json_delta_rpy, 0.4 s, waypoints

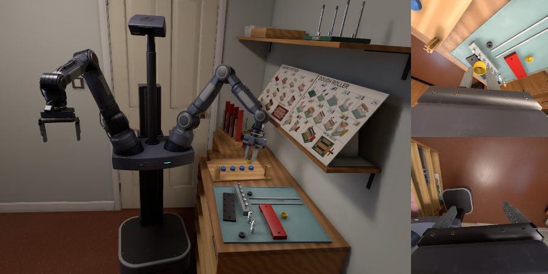R 363 -399 349, 0 0 -100, 0 -100 0, 110. L 392 450 197, 20 -28 -94, 82 57 1, 29. Base. Camera 1442 -147 772, -88 29 -37, 29 95 7

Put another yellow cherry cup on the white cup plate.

{"right": {"position": {"x": 0.0, "y": -0.3, "z": -0.1}}, "left": {"position": {"x": -136.4, "y": 33.0, "z": 63.7}, "rotation": {"roll": -0.2, "pitch": 0.3, "yaw": -0.1}, "grip": 0.19}, "base": {"forward": 0.1, "left": 0.0, "turn_left": 0.0}}
